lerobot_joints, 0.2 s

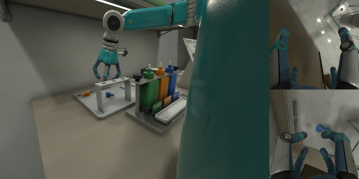R joints 58 87 -60 113 -102 70 97, 466 -419 100, 32 -5 -95, -55 80 -23, 47, tips 0 -30 122, 30 0 123, 0 30 123, -30 0 123. L joints 84 96 -58 114 -66 103 -48, 358 397 277, 0 0 -100, 0 -100 0, 126, tips 0 73 123, 73 0 123, 0 -73 123, -73 0 123. Torso joints 476. Base. Head -60 20. Camera 123 -81 219, 47 -81 -35, -86 -51 0
{"right_j1.pos": 57.9, "right_j2.pos": 87.1, "right_j3.pos": -59.6, "right_j4.pos": 113.2, "right_j5.pos": -102.0, "right_j6.pos": 70.2, "right_j7.pos": 97.2, "right_grip.pos": 37, "right_thumb_x.pos": 0.0, "right_thumb_y.pos": -30.0, "right_thumb_z.pos": 122.4, "right_index_x.pos": 30.0, "right_index_y.pos": 0.0, "right_index_z.pos": 123.0, "right_middle_x.pos": 0.0, "right_middle_y.pos": 29.9, "right_middle_z.pos": 122.6, "right_ring_x.pos": -29.8, "right_ring_y.pos": 0.0, "right_ring_z.pos": 122.8, "left_j1.pos": 84.5, "left_j2.pos": 95.6, "left_j3.pos": -58.0, "left_j4.pos": 113.7, "left_j5.pos": -66.2, "left_j6.pos": 103.1, "left_j7.pos": -48.3, "left_grip.pos": 100, "left_thumb_x.pos": 0.0, "left_thumb_y.pos": 72.7, "left_thumb_z.pos": 123.1, "left_index_x.pos": 72.8, "left_index_y.pos": 0.0, "left_index_z.pos": 123.1, "left_middle_x.pos": 0.0, "left_middle_y.pos": -72.8, "left_middle_z.pos": 123.1, "left_ring_x.pos": -72.8, "left_ring_y.pos": 0.0, "left_ring_z.pos": 123.1, "t1.pos": 475.5, "forward.pos": 0.0, "left.pos": 0.0, "turn_left.pos": 0.0, "pan.pos": -59.5, "tilt.pos": 20.5}

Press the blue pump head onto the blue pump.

{"right_j1.pos": 60.4, "right_j2.pos": 80.1, "right_j3.pos": -61.9, "right_j4.pos": 100.9, "right_j5.pos": -93.6, "right_j6.pos": 78.6, "right_j7.pos": 83.3, "right_grip.pos": 37, "right_thumb_x.pos": 0.0, "right_thumb_y.pos": -29.5, "right_thumb_z.pos": 122.3, "right_index_x.pos": 29.3, "right_index_y.pos": 0.0, "right_index_z.pos": 122.9, "right_middle_x.pos": 0.0, "right_middle_y.pos": 30.0, "right_middle_z.pos": 122.6, "right_ring_x.pos": -30.4, "right_ring_y.pos": 0.0, "right_ring_z.pos": 122.7, "left_j1.pos": 84.6, "left_j2.pos": 95.7, "left_j3.pos": -57.9, "left_j4.pos": 113.7, "left_j5.pos": -66.1, "left_j6.pos": 103.2, "left_j7.pos": -48.3, "left_grip.pos": 100, "left_thumb_x.pos": 0.0, "left_thumb_y.pos": 72.7, "left_thumb_z.pos": 123.1, "left_index_x.pos": 72.8, "left_index_y.pos": 0.0, "left_index_z.pos": 123.1, "left_middle_x.pos": 0.0, "left_middle_y.pos": -72.8, "left_middle_z.pos": 123.1, "left_ring_x.pos": -72.8, "left_ring_y.pos": 0.0, "left_ring_z.pos": 123.1, "t1.pos": 475.5, "forward.pos": -0.1, "left.pos": 0.0, "turn_left.pos": 0.0, "pan.pos": -59.5, "tilt.pos": 20.5}
